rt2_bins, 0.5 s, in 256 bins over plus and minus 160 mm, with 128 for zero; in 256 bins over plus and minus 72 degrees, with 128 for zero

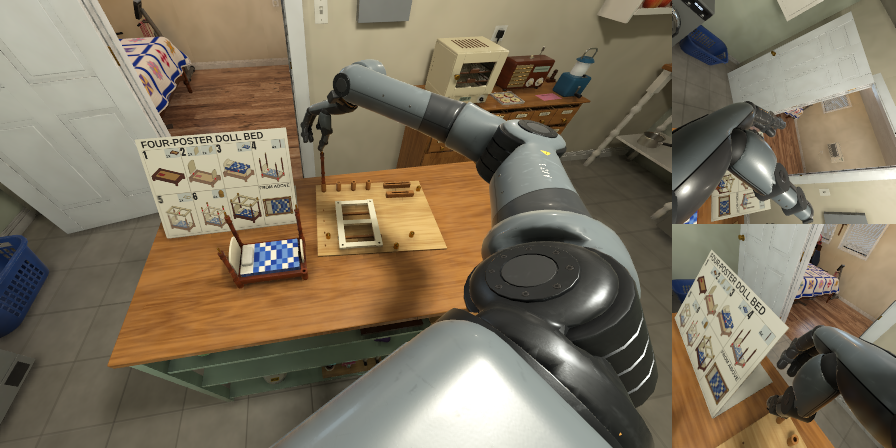R 693 -342 255, -2 31 -95, 99 16 3, 38, tips 16 20 124, 26 74 125, 6 74 124, -13 40 66. L 431 153 630, 67 -73 13, -71 -59 38, 96, tips 17 13 122, 29 -106 123, 6 -107 125, -18 -107 121. Base. Head -33 50. Camera 115 -42 660, 54 -35 -76, -54 -84 0

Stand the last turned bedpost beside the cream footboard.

0 158 69 64 130 131 100 154 128 128 128 128 128 128 128 128 128 128 128 128 128 128 128 128 128 128 0 128 128 128 128 128 128 128 128 128 128 128 128 128 128 128 128 128
